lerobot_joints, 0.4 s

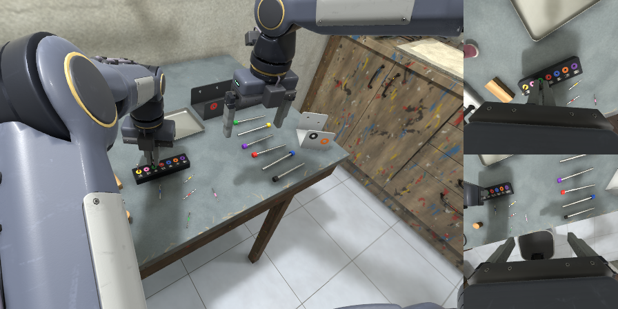R joints -19 35 1 83 -21 71 28, 505 -99 222, 0 0 -100, 0 -100 0, 110. L joints -9 65 2 58 -24 63 0, 622 97 51, 0 0 -100, -39 -92 0, 6. Torso joints 475. Camera 165 147 554, 60 -36 -72, -39 -91 14
{"right_j1.pos": -19.0, "right_j2.pos": 34.6, "right_j3.pos": 1.0, "right_j4.pos": 82.7, "right_j5.pos": -20.6, "right_j6.pos": 71.0, "right_j7.pos": 28.1, "right_grip.pos": 100, "left_j1.pos": -9.3, "left_j2.pos": 64.9, "left_j3.pos": 2.1, "left_j4.pos": 58.0, "left_j5.pos": -24.3, "left_j6.pos": 62.8, "left_j7.pos": -0.3, "left_grip.pos": 6, "t1.pos": 474.9}

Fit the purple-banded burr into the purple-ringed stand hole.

{"right_j1.pos": -19.0, "right_j2.pos": 34.6, "right_j3.pos": 1.0, "right_j4.pos": 82.6, "right_j5.pos": -20.6, "right_j6.pos": 71.0, "right_j7.pos": 28.1, "right_grip.pos": 100, "left_j1.pos": -9.8, "left_j2.pos": 63.3, "left_j3.pos": 2.3, "left_j4.pos": 57.8, "left_j5.pos": -23.9, "left_j6.pos": 64.7, "left_j7.pos": -0.5, "left_grip.pos": 0, "t1.pos": 474.9}
